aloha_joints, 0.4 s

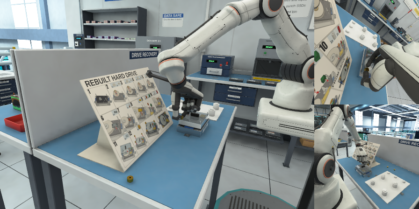R joints -46 43 84 -52 105 121, 484 309 52, -1 -2 -100, -19 -98 2, 8, tips 24 46 154, 25 87 157, 9 64 91, -15 60 81, -32 59 73. Torso joints 590. Base. Camera 218 1053 369, 45 -84 -31, -88 -48 4
[-0.803, 0.745, 1.471, -0.910, 1.827, 2.111, 0.06, 0.024, 0.046, 0.154, 0.025, 0.087, 0.157, 0.009, 0.064, 0.091, -0.015, 0.060, 0.081, -0.032, 0.059, 0.073, 0.590, 0.000, 0.000, 0.000]

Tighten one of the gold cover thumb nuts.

[-0.901, 0.486, 1.922, -1.142, 1.212, 1.936, 0.06, 0.024, 0.046, 0.154, 0.025, 0.087, 0.157, 0.009, 0.062, 0.103, -0.014, 0.058, 0.091, -0.031, 0.056, 0.081, 0.590, 0.000, 0.000, 0.000]
